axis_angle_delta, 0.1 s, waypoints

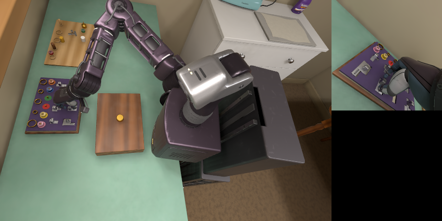R 462 -84 835, 2 -4 -100, 99 14 2, 12, tips 13 21 105, 13 54 106, 6 37 60, -8 34 54, -18 33 48. Base. Camera 195 201 1490, -16 -47 -87, -97 -9 23

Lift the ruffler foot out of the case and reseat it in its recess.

position: 0.0 0.5 1.5; rotation: 0.44 0.73 0.52 0.5; gripper: 1.1; thumb: 0.0 0.3 0.0; index: 0.0 0.2 -0.1; middle: 0.0 0.0 0.1; ring: 0.0 0.0 0.2; little: 0.1 0.0 0.0
base: 0.0 0.0 0.0
